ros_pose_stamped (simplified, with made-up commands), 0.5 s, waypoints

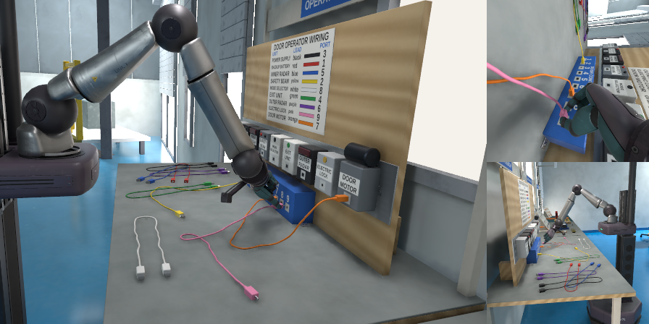R 653 -8 54, 72 0 -69, 0 100 0, 3, tips 15 34 124, 16 59 125, 7 45 63, -10 43 56, -22 41 51. Base. Camera 227 -926 392, 32 92 -21, 95 -31 6
pose: {position: {x: 0.6530, y: -0.0077, z: 0.0543}, orientation: {x: 0.000, y: 0.919, z: 0.001, w: 0.394}}
gripper: {position: 0.0032}
thumb: {thumb_x: 0.0154, thumb_y: 0.0336, thumb_z: 0.1239}
index: {index_x: 0.0157, index_y: 0.0590, index_z: 0.1251}
middle: {middle_x: 0.0068, middle_y: 0.0447, middle_z: 0.0627}
ring: {ring_x: -0.0101, ring_y: 0.0431, ring_z: 0.0557}
little: {little_x: -0.0217, little_y: 0.0414, little_z: 0.0509}
base: {forward: 0.0000, left: 0.0000, turn_left: 0.000}

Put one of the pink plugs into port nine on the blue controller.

pose: {position: {x: 0.6574, y: -0.0070, z: 0.0483}, orientation: {x: -0.001, y: 0.918, z: -0.003, w: 0.397}}
gripper: {position: 0.0000}
thumb: {thumb_x: 0.0174, thumb_y: 0.0497, thumb_z: 0.1187}
index: {index_x: 0.0188, index_y: 0.0437, index_z: 0.1190}
middle: {middle_x: 0.0068, middle_y: 0.0447, middle_z: 0.0626}
ring: {ring_x: -0.0102, ring_y: 0.0434, ring_z: 0.0554}
little: {little_x: -0.0209, little_y: 0.0405, little_z: 0.0518}
base: {forward: 0.0002, left: 0.0000, turn_left: -0.001}
